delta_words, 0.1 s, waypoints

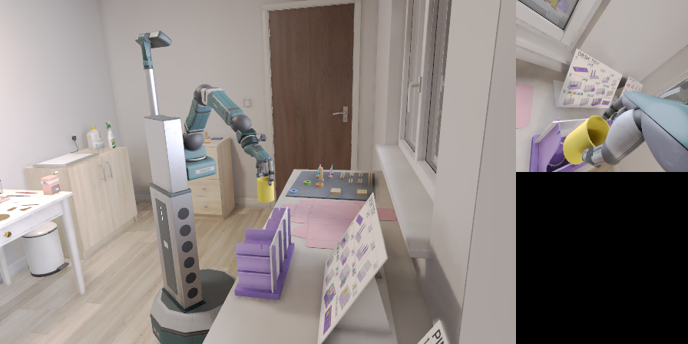R 7 387 1228, 6 99 -10, 48 -12 -87, 36, tips 15 9 125, 15 77 125, 6 45 63. Base. Camera 669, -1 28 96, 100 5 0

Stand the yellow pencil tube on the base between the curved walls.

R right 12 down 42 near 41 tipnear 1 ccw 1 tipright 1 close 15t501516498i502485497m500499500 B500500500
